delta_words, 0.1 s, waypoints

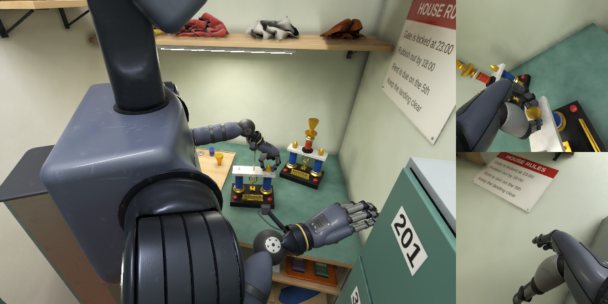R 293 464 378, 81 54 22, 52 -84 14, 96, tips 15 -12 123, 21 106 124, 4 106 125, -13 107 122, -28 104 102. L 172 633 823, 0 100 0, -100 0 -3, 21, tips 16 -27 124, 23 -64 125, 6 -64 125, -10 -40 64, -21 -39 58. Base. Camera 1602, -1 55 83, 100 1 0

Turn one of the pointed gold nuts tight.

R away 1 tipaway 0t500500500i500500500m500500500r500500500l500500500 L away 1 cw 7 close 19t502472490i499511496m499512495r500500497l501499498 B500500500
